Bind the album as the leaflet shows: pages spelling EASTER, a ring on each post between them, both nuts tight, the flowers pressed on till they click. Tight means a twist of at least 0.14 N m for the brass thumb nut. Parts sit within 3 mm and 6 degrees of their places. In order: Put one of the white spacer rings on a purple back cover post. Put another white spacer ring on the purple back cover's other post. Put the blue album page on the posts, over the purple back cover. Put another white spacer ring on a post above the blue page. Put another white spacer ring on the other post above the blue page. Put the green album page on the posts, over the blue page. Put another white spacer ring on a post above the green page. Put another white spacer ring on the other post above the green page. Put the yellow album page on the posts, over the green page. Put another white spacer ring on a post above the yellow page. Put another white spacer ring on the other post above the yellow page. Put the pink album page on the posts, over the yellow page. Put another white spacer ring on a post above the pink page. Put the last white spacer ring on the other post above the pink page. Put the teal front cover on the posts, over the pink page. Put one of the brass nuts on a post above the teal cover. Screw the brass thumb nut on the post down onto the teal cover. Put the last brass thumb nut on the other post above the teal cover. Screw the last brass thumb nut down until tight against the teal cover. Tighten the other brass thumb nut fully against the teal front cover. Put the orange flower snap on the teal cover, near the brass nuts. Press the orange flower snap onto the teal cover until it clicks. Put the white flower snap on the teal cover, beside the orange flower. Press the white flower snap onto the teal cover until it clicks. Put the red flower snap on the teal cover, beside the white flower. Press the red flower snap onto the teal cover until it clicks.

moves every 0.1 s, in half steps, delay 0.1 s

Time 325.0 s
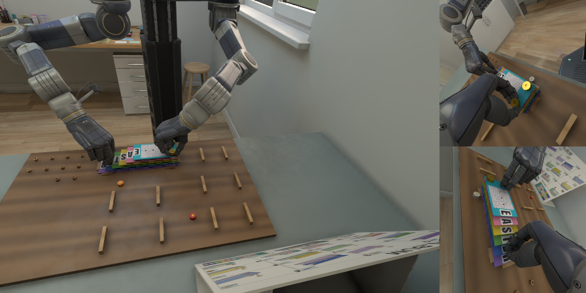C538 R429620375501600500589499454000t515540624i524548624m506549625r490541560l479540555e349561438 L478611380500600500598500480012t513465623i524437625m506440624r490457556l478458551e527566442

L497498503500502500500t500494498i499503499m500503499
Lt500501500i500499500m500499500
Lt500501500i500497500m500497500
Lt499502500i500496500m500496500
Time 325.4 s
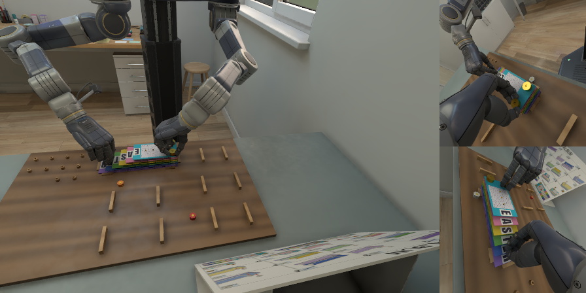C538 R429620375501600500589499454000t515540624i524548624m506549625r490541560l479540555e349561438 L478611380500600500598500479014t514467623i524437625m506440624r490457556l478458551e527566442

L500500502t499502499i500496500m500496500
Li500499500
Li500501500
Li500502500
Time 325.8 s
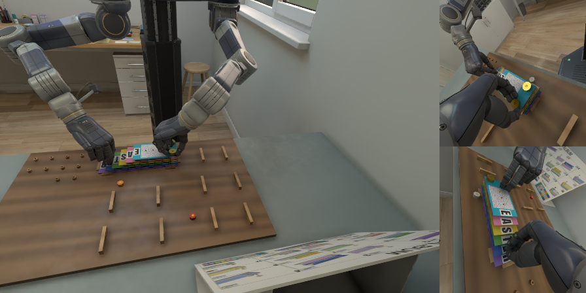C538 R429620375501600500589499454000t515540624i524548624m506549625r490541560l479540555e349561438 L477611380500600500598500479021t513470623i524433625m506435624r490457556l478458551e527566442

L502496502498492500500
L502494502498480500500
L501496504500466500500t500502501i500499500m500499500r500501502l500501501e537522519
L501498504500452500500t501503501m500498500r500502504l500501504
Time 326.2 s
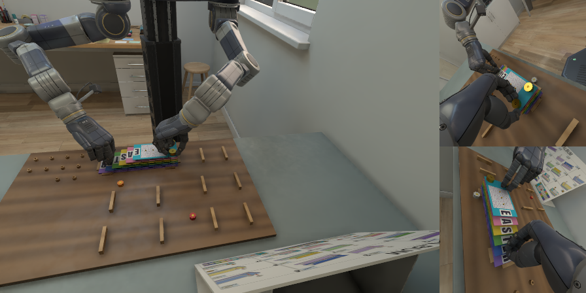C538 R429620375501600500589499454000t515540624i524548624m506549625r490541560l479540555e349561438 L478611379500600500599500489021t513470623i524435625m506435624r490457556l478458551e529568443

L501500504500434500500i500498501m500498501l500501503
L501500504500420500500t501502501r500501506l501501505
L501498504500412500500l501500503e543532540
L498498502500410500500t501501501r500500504l500500503
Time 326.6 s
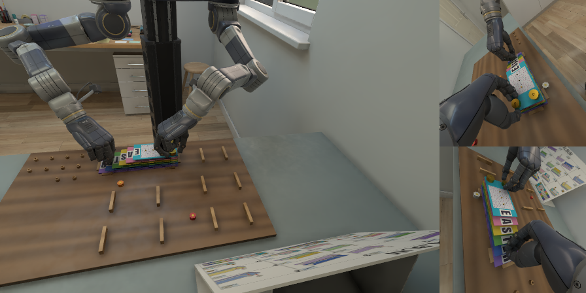C538 R429620375501600500589499454000t515540624i524548624m506549625r490541560l479540555e349561438 L478611380501600500591499541026t514474624i524433626m506433625r490459562l478460555e540576451

L497498503500412502500l500500502
L497500503498412502500r500500502
L498500502500410500500r500500502l501500501
L498500502500412500500l501500501
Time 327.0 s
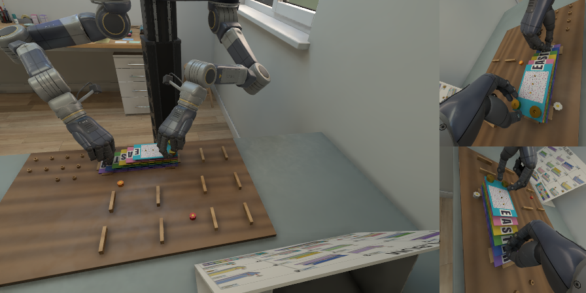C538 R429620375501600500589499454000t515540624i524548624m506549625r490541560l479540555e349561438 L477611380500600500546500589027t515474625i524433626m506433625r490459565l478460558e544581456

L500498502500426500500e470500482
L500500502500444500500l500501501
L500502502500466498500
L500504502502484498500
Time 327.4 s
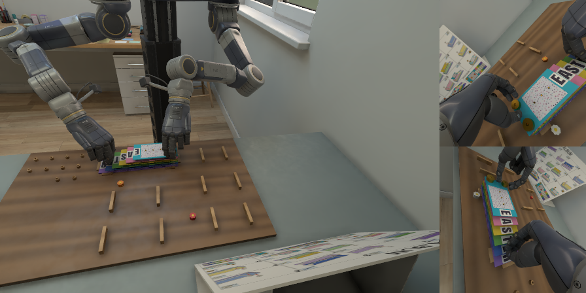C538 R429620375501600500589499454000t515540624i524548624m506549625r490541560l479540555e349561438 L477611380499600499498501600027t515474625i524433626m506433625r490459566l478461559e538582454

hold
hold
L500500502500500500500
Lt500494500i500506500m500505500
hold
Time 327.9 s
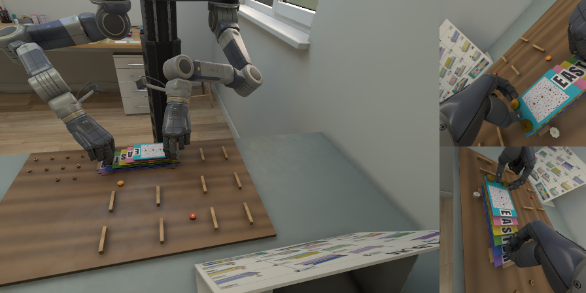C538 R429620375501600500589499454000t515540624i524548624m506549625r490541560l479540555e349561438 L477611380500600500494500600027t515474625i524433626m506433625r490459566l478461559e536582453

Lt500494500i500507500m500505500
Ri499500500 Lt500494500i500507500m500505500
Lt500499499i500502499m500505500
Lt500497499i499504499m500501500
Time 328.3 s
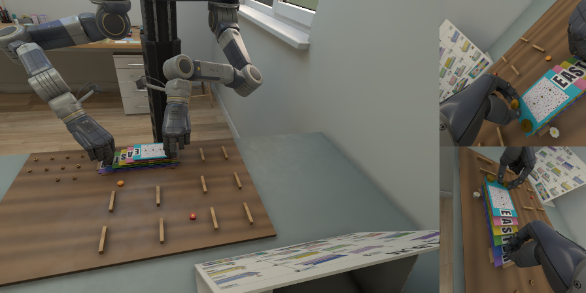C538 R429620375501600500589499454000t515540624i523549624m506549625r490541560l479540555e349561438 L477611380500600500494500600016t515470625i524439627m506439626r490459566l478461559e536582453

Lt501486496i498508497m500504497r500500499l501500499
Lt502476492i498513496m500509495r500500497l501500497
Lt503470488i497516494m500513494
Lt504471488i497516494r500500497
Rt500503498 L500500502500514500500m499513494r500500497l501499498
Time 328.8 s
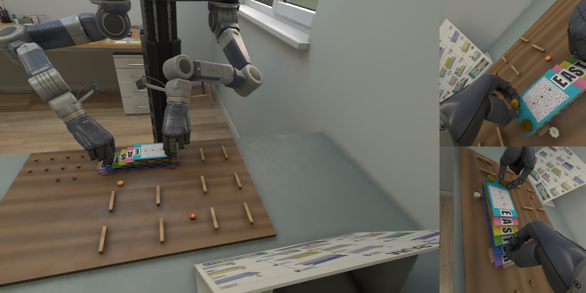C538 R429620375501600500589499454000t515540624i523549624m506549625r490541560l479540555e349561438 L477611380500600500494500600012t514467624i525441626m506440625r490459564l479461557e536582453

L500500502500538500500l501499498
Rt500503499i501500500 L502500502500554500500r500500497l501499498
L502500502500560500500l500500498e531492512
L500500500500560500500i496516494m500511495r500499497l500500498
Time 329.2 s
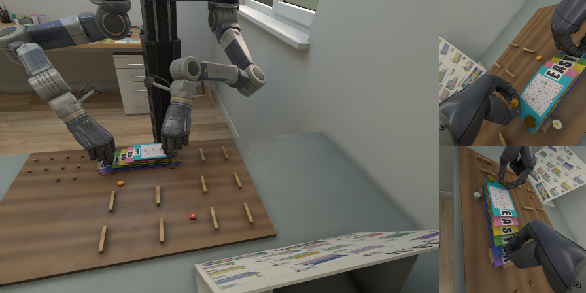C538 R429620375501600500589499454000t514540624i523548624m506549625r490541560l479540555e349561438 L477611380500600500518500598011t517467624i525441626m505441625r490459561l479460555e540582455

L500500502500560500500t498472488l500500498
L500500502500560500500
Ri500501501 L498500502500560500500t494473489m501508496r500499498l500499499
L500500502500560500500
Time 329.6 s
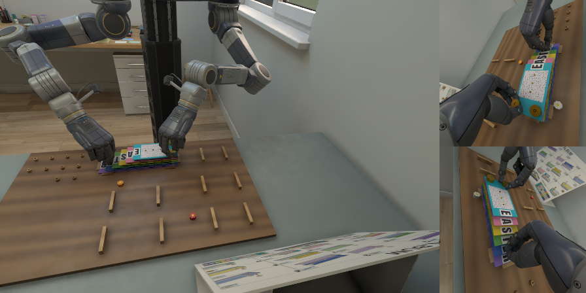C538 R429620375501600500589499454000t514540624i524548624m506549625r490541560l479540555e349561438 L478611380500600500559500581010t521466624i523440626m505443624r490459558l479460552e544580456

L500500502500560500500
Rt501504499i500501500 L500500502500560500500t492473489r499499499l500499499
L500502502500560500500
L500502502500560498500
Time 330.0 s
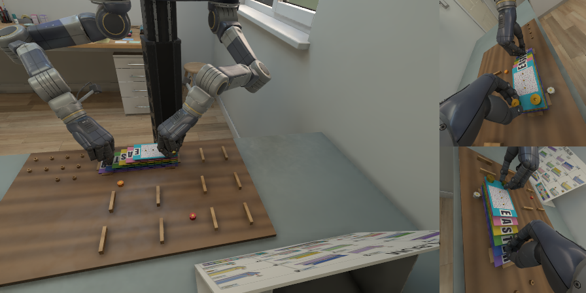C538 R429619375501600500589499454000t514540624i523548625m506549625r490541560l479540555e349561438 L478611380500600500588500547010t521466624i523440626m505443624r490458557l478459551e542577453

L500500502500560498500t491473488
L500500502500548500500
L500500502500524500500t490473488m500508496
hold
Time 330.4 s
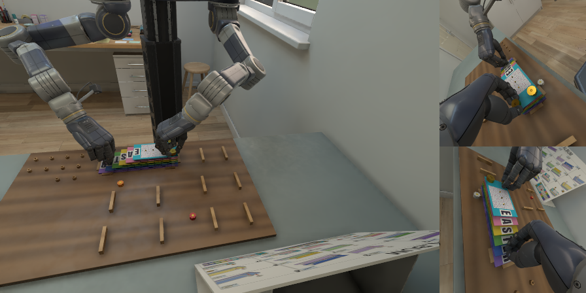C538 R429620375501600500589499454000t515540624i523548624m506549625r490541560l479540555e349561438 L477611380499600500600501508010t521466624i523440626m505443624r489457556l478458551e536572447

hold
Lt490473488
L500500502500508498500
L500502502500522498500e485478485
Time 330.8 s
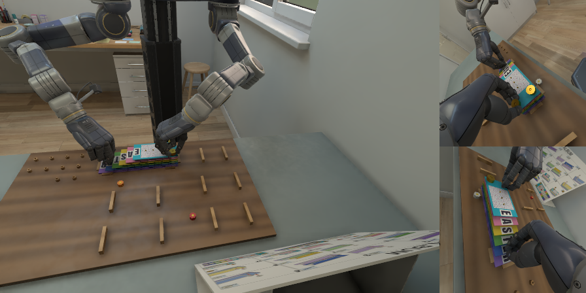C538 R429620375501600500589499454000t515540624i523548624m506549625r490541560l479540555e349561438 L478611380499600500600501506010t519466624i523440626m505442625r489457556l478458551e535571447

L500502500500532500500
L500502500500536500500t491473488m501509495
L500502502500528500500
L500500502500514498500
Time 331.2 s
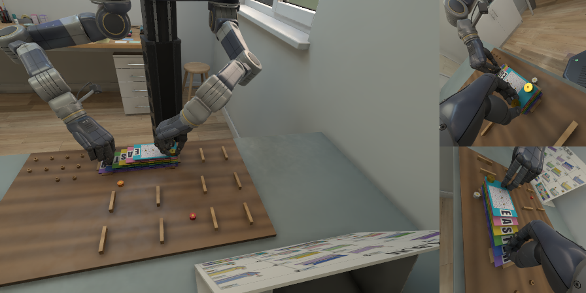C538 R429620375501600500589499454000t515540624i523548624m506549625r490541560l479540555e349561438 L478611380499600500599501486011t517467624i524440626m505442625r489457556l478458551e530566443

hold
hold
L500502502498502500500
hold
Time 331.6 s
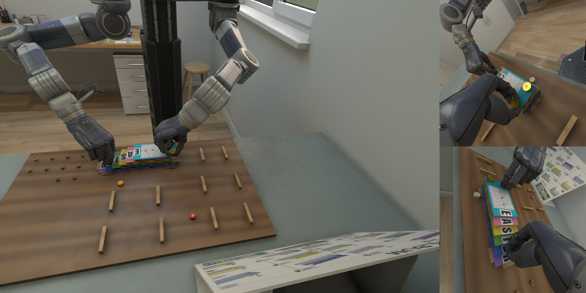C538 R429620375501600500589499454000t515540624i523548624m506549625r490541560l479540555e349561438 L478611380500600500598500480011t514467624i524440626m506441625r489457556l478458551e528565442

hold
L500502500
L500502500500502498500t496480492i498513495m500508496
Lt498493498i499504499m500503499
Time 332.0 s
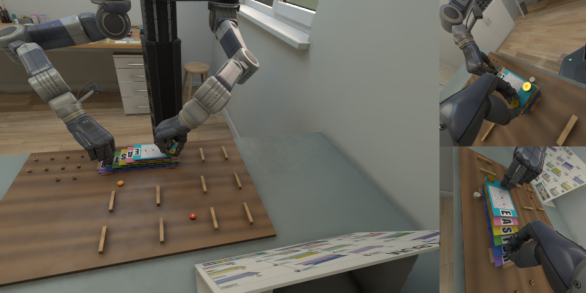C538 R429620375501600500589499454000t515540624i523548624m506549625r490541560l479540555e349561438 L478611380499600500598500480011t514467624i524440626m506441625r489457556l478458551e528565442

Lt500501500i500499500m500499500
L500502500500502500500t500502500i499497500m500498500
Lt499503500i499496500m500496500
Lt499503500i499495500m500496500
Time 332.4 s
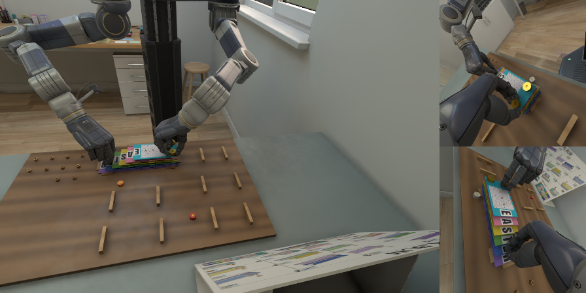C538 R429620375501600500589499454000t515540624i523548624m506549625r490541560l479540555e349561438 L477611380500600500598500479015t514469625i524439626m506440625r489457556l478458551e527565442

Lt500506500i500491500m500492500r500501502l500502504
Lt501504499m500494500r500502506l500501503
Lt501502500i500492500m500497501r500501504l501502506
Lr500501503l501500503
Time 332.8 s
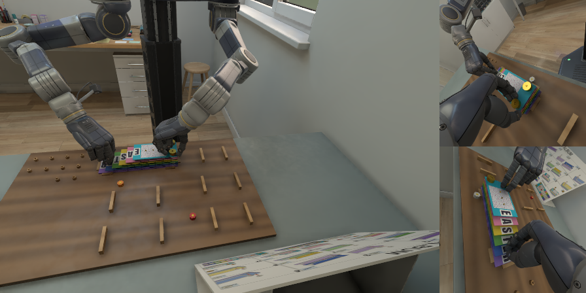C538 R429620375501600500589499454000t515540624i523548624m506549625r490541560l479540555e349561438 L478611379500600500598500478027t514474624i523433625m506432625r490459559l478460553e527565442

L500500502500498500500i501496500m500501500r500500502l500500503
L500500502500490500500m501500500l500500502
L500498502500482500500i501501500r500500502
L501496504500470500500i500503500r500500502
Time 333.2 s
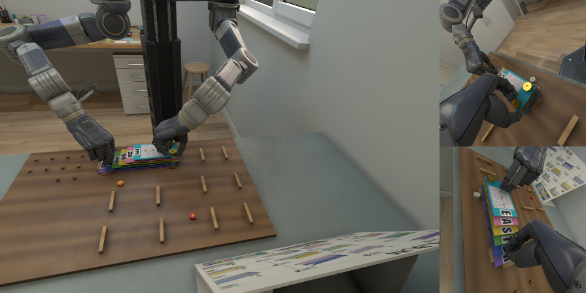C538 R429620375501600500589499454000t515540624i523548624m506549625r490541560l479540555e349561438 L477611379500600500598500482029t515474625i524428625m506432625r490459562l478460557e528565442

L502498502500458500500i500504500r500500502l501500501
L502500502500442500500r500500502
L501498504500430500500e553534538
L499498504498424500500l500501501
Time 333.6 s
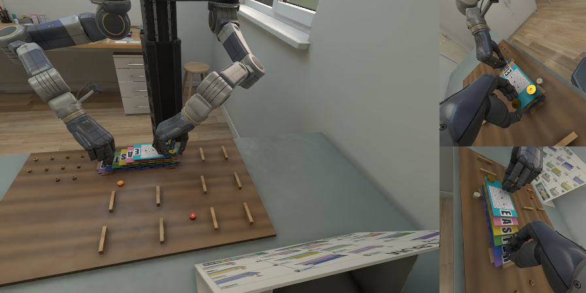C538 R429620375501600500589499454000t515540624i523548624m506549625r490541560l479540555e349561438 L478611379500600500599500513028t515474625i524432625m507432625r490459565l479460559e536572447

L498498502498426500500
L498498502500438502500
L498500502500452502500r500500501
L498502502500470500500
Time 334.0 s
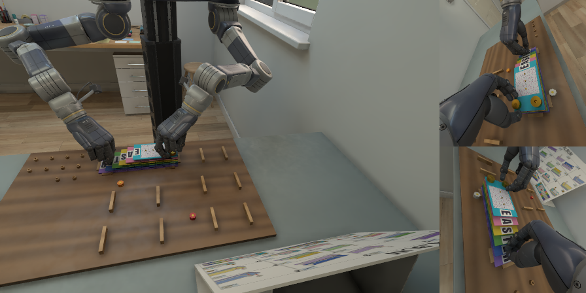C538 R429620375501600500589499454000t515540624i523548624m506549625r490541560l479540555e349561438 L477611380500600500576500565027t515474625i524432625m507432625r490459565l478461560e545578455

L500504502500486500500
hold
hold
Lt500495500i499504500m500505500
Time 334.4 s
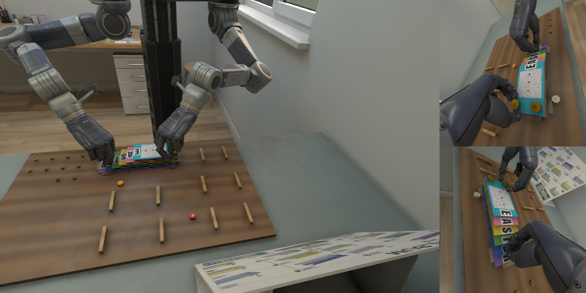C538 R429620375501600500589499454000t515540624i523548624m506549625r490541560l479540555e349561438 L477611380500600499569501572027t515474625i524432625m507432625r490459566l478461560e545579455

Lt500494500i499505500
Lt500494500m500506500
Li500505500m500506500
Lt500500499i500505500m500506500
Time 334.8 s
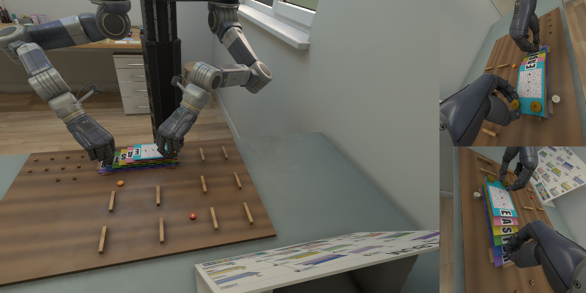C538 R429620375501600500589499454000t515540624i523548624m506549625r490541560l479540555e349561438 L477611380500600500569501572018t515470625i523436625m507438626r490459566l478461560e545579455

Li500506500m500506500
Li500506499m499501499
L501502504t501492498i500503499m499504498
Lt502481495i499507497m499508496r500500497l501499498
Lt503472490i498511495m499512494
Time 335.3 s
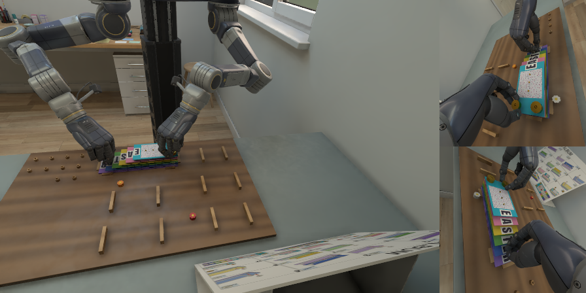C538 R429620375501600500589499454000t515540624i523548624m506549625r490541560l479540555e349561438 L477611380500600499569501572015t515471624i524440626m506441625r490459566l478461560e545579455

L500502502502504500500t503471489i497514494m499513493r500500497l501499497
L500500502500524500500r500500497l501500497e498488492
L500500502500546498500i497513495
L500500500500556500500r500500497l500500498
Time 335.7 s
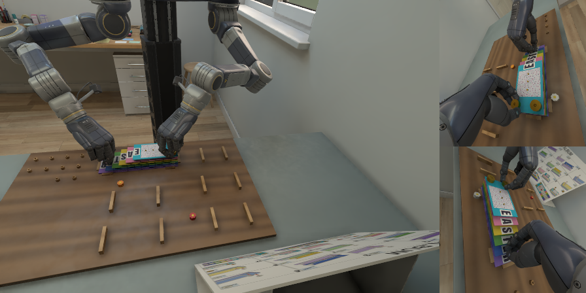C538 R429620375501600500589499454000t515540624i523548624m506549625r490541560l479540555e349561438 L477611380500600500575500567011t515467624i524440625m505442625r490459563l479460557e545578455

L500500500500554500500t501477491i498513496m501511495r500500497l500500498
L498500502500534500500t499474489i497514495m501511495l500500498
L498500502t497474489r500499497l500499498
Rt500503499 Lt495474489i497515494m499509495l500499498
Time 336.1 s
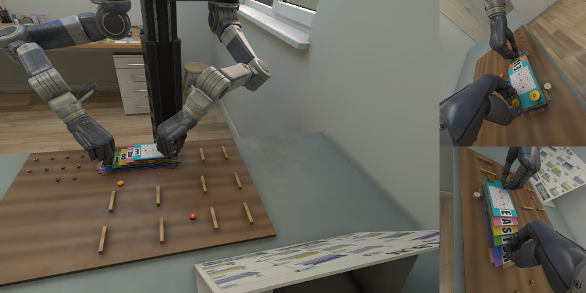C538 R429620375501600500589499454000t515540624i523548624m506549625r490541560l479540555e349561438 L478611379500600500593500537010t520467624i524440625m506444624r490460559l479460554e542575451

Lt494474489r500499498
hold
Lt494474489r500499499l500499499
hold
L498500502500502500500t493474489m501509496r500499499
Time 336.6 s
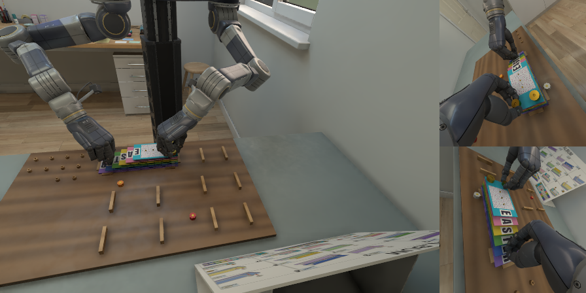C538 R429620375501600500589499454000t514540624i523548624m506549625r490541560l479540555e349561438 L478611380500600500593500537010t520467624i524440625m505445624r490458557l478459551e541575451

hold
hold
L500500502500526500500t492474489
L498500502500546500500
L498500502500534500500t490474489m500509496
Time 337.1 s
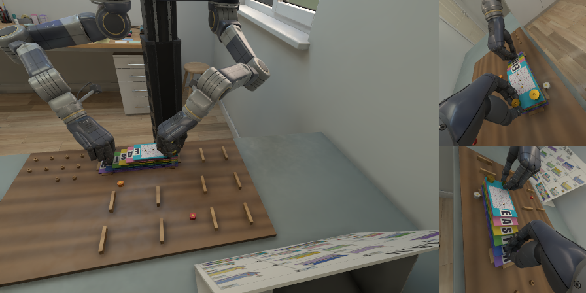C538 R429620375501600500589499454000t514540624i523548624m506549625r490541560l479540555e349561438 L478611379500600500596500529011t520467624i524439625m506444625r490458556l478458551e540574450

hold
hold
hold
Lt489474489
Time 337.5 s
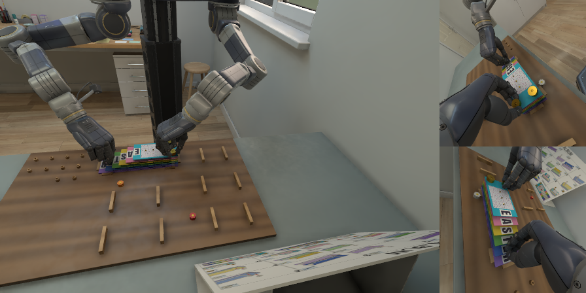C538 R429620375501600500589499454000t514540624i523548624m506549625r490541560l479540555e349561438 L478611379500600500599500515011t519467624i524439625m506444625r490458556l478458551e537572448

hold
hold
L500502502500526500500
L500502502500546500500t489473488
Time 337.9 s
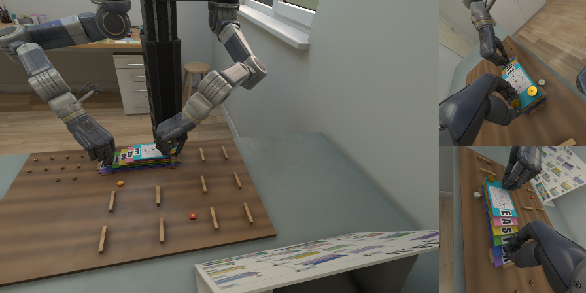C538 R429620375501600500589499454000t514540624i523548624m506549625r490541560l479540555e349561438 L477611379500600500599500516011t518468624i524439625m506444625r490458556l478458551e537572448

L501500504500534500500t503478491i497517494m499509496
Lt514485495i498514496m499511495
Rt501504499 Li498511496m499512494
Li498512496m499512494
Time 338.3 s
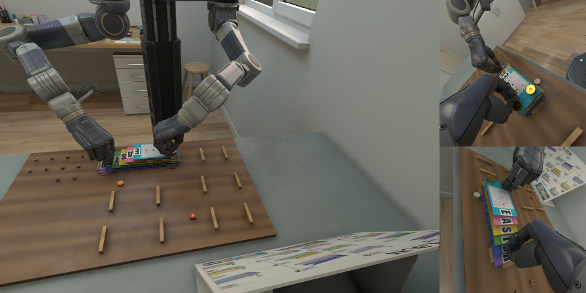C538 R429619375501600500589499454000t514540624i524549625m506549625r490541560l479540555e349561438 L476611379499600500600501493000t505450617i523445624m506446625r490458556l478458551e532568444

L500500502500500500500t511489496i497513495m498514493
Ri500499500 Lt511488496i497514495
L505500503m499516492
hold
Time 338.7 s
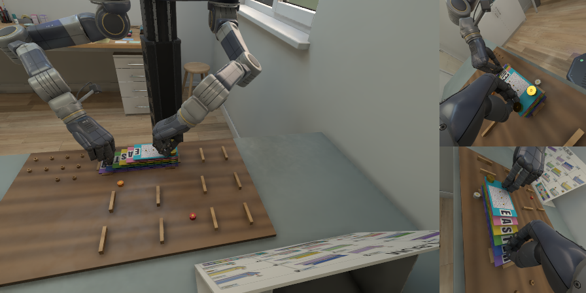C538 R429619375501600500589499454000t515541624i524549625m506549625r490541560l479540555e349561438 L475611379499600500600501493000t506449618i523447624m505444626r490458556l478458551e531568444

Lt511488495i498511495m501517491
hold
hold
Lt509497498i499505497m497510494r500500502l500501501
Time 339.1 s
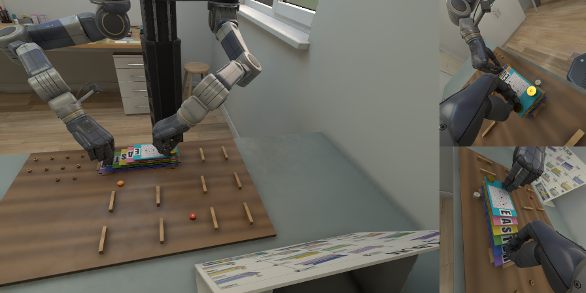C538 R429619375501600500589499454000t515540624i524548625m506549625r490541560l479540555e349561438 L475611379499600499600501493000t507449618i523448624m509445627r490458556l478458551e531568444

Lt507514503i500493500m496496499r500501503l501502505
Lt505525505i501487501m497487501r500502508
Lt505528505i501485501m499487500r500501505l501501507
Lt506531507i500490501
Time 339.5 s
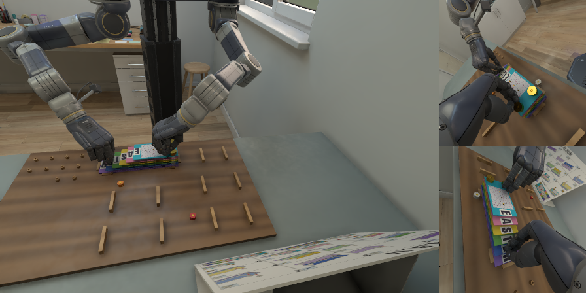C538 R429619375501600500589499454000t515540624i524548625m506549625r490541560l479540555e349561438 L475611379498600499600501493000t509451617i523442624m506440626r490459560l479460555e531568444

Lt509530506m500497499r500500502l500501502
Lt512526506l500500501
Lt509511502r500500502
Lt500494500m500501500r500500502
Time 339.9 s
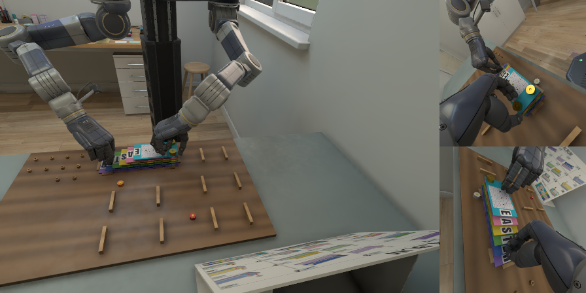C538 R429620375501600500589499454000t515540624i523548625m506549625r490541560l479540555e349561438 L476611380499600500600501493038t516484624i523432625m506431626r490459564l479461559e532568444

Lt497488499
Lt496489499m500502499
Lt498494500
hold
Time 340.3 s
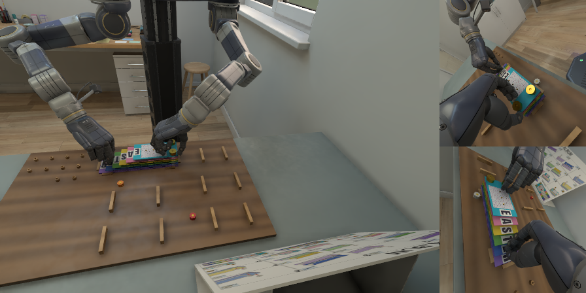C538 R429619375501600500589499454000t515540624i524548625m506549625r490541560l479540555e349561438 L476611380499600500600501493030t516477624i523432625m506432626r490459566l479461560e532568444

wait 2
Lm500499500
hold
Rt500503499i500501500 L507498503500492498500
L511496504500482498500
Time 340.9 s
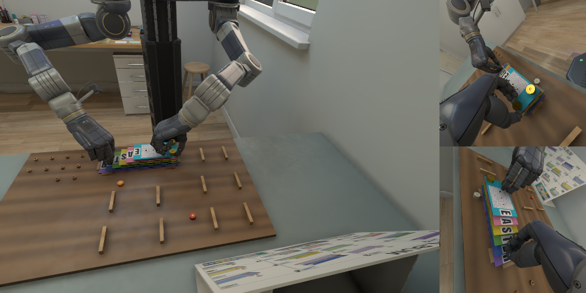C538 R429619375501600500589499454000t515540624i524548625m506549625r490541560l479540555e349561438 L476611379499600500600501494028t515475624i523432625m506432625r490459566l479461560e533569445

L509498504500466500500
Rt501504499i499500500 L503498503500450500500
L501500504500430500500
L501500504500416500500e543530538
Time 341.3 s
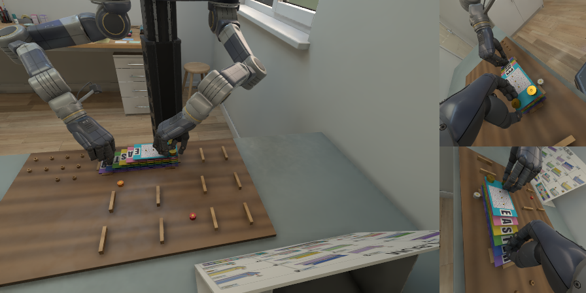C538 R429620375501600500589499454000t514540624i523548624m506549625r490541560l479540555e349561438 L478611380500600500598500518028t515475624i523432625m506432625r490459566l479461560e538573449

L500498502500422502500
Rt501503499 L498498502500440502500
L498502502500464500500
Ri501500500 L498504500500484500500
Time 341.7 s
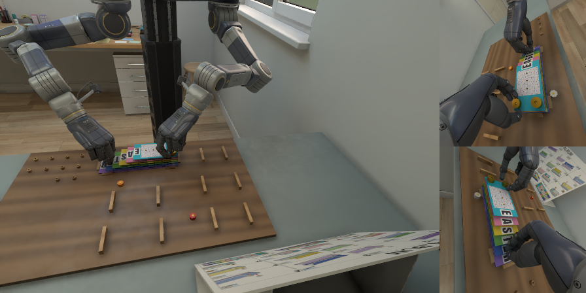C538 R429619375501600500589499455000t514540624i523549625m506549625r490541560l479540555e349561438 L478611380500600500574500567028t515475624i523432625m506432625r490459566l479461560e545578455

L500502500500494500500
L500500502
Rt500503499
Lt500495500i500503500m500503500
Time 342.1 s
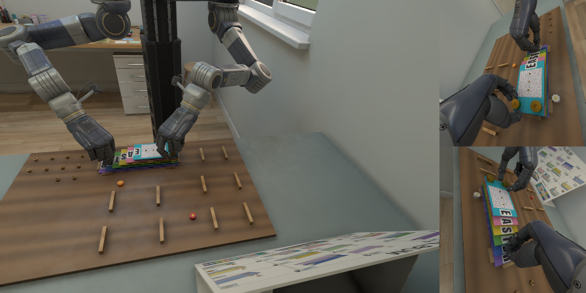C538 R429620375501600500589499454000t515540624i524548624m506549625r490541560l479540555e349561438 L478611380500600500569500573028t515475624i523432625m506432625r490459566l479461560e545579456

Li500504500m500504500
Lt500495500i500505500m500504500
Lt500495500i500505500m500504500
Rt501504499i499500500 Lt500498500i500505500m500504500
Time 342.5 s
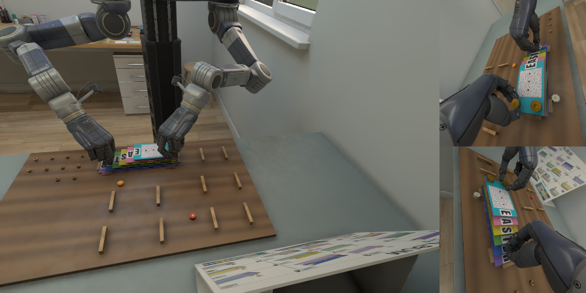C538 R429620375501600500589499454000t514540624i524548624m506549625r490541560l479540555e349561438 L478611380500600500569500573019t515470625i523436625m506436625r490459566l479461560e545579456

Lt500501500i500505500m500504501
Li500501500m500504501
Lm500502500
Lt501487497i499506498m500504498r500500499l500500499
Rt501503499 Lt502477492i498512496m499509495r500500497l500500497
L500500502500504500500t503470488i498516494m499513493l501500497
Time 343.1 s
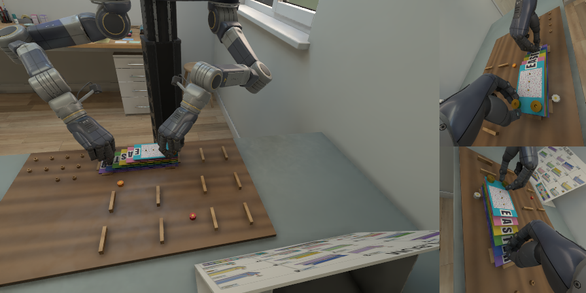C538 R429620375501600500589499455000t514540624i523549625m506549625r490541560l479540555e349561438 L478611380500600500569500573016t515470625i524438626m506440626r490459566l479461559e545579456

L500500502500526500500t503479493i498512496m499509495r500500497
L500500502500548500500t503481494m500508496r500500497l501499498
L500500502500556500500t503481493l500500498
Ri501500500 L498500502500554500500t502478491i498515494m500508496r500500497l500500498
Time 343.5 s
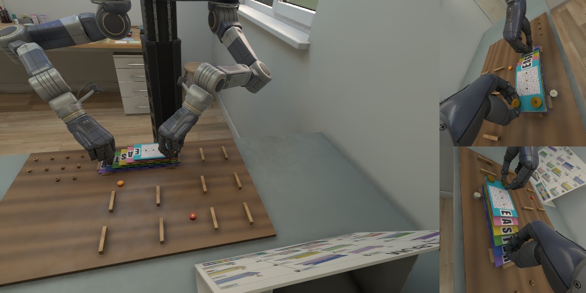C538 R429620375501600500589499455000t514540624i523548624m506549625r490541560l479540555e349561438 L478611380500600500581500559012t516467624i524438626m506442624r490460562l479460556e544578455

L499500504500534500500t500475490i498517494m499508496r500500497l500500498
Rt500503499 L499500504500514500500t499474489i498519493l500499498
L499500504t498474489r499499497l500499498
Li496517493l500499498
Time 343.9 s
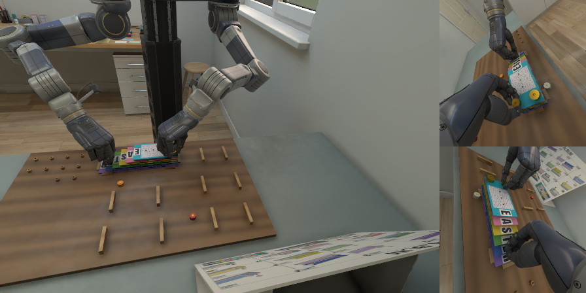C538 R429620375501600500589499454000t515540624i524548624m506549625r490541560l479540555e349561438 L478611380500600500593501536011t518466624i525438626m505443624r491460559l479460553e541576452

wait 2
Lt498475490i497516494r500498499l500499499
hold
Rt501504499i499500500 L500500502500504500500
L500500502500524500500
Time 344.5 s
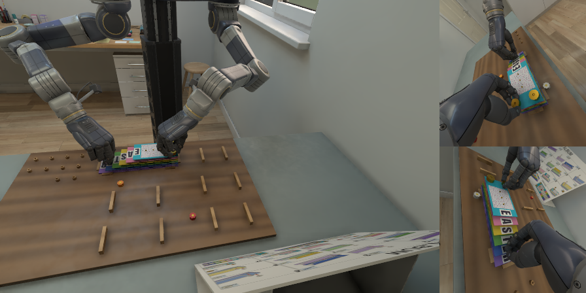C538 R429620375501600500589499454000t514540624i524548624m506549625r490541560l479540555e349561438 L478611380500600500593500536010t517466624i525439625m505443624r490457556l478458551e541576452

L500500500500542498500
L498500500500532500500e483476479
L498500502500512500500t495475489m501507497
Li496517493m501506497
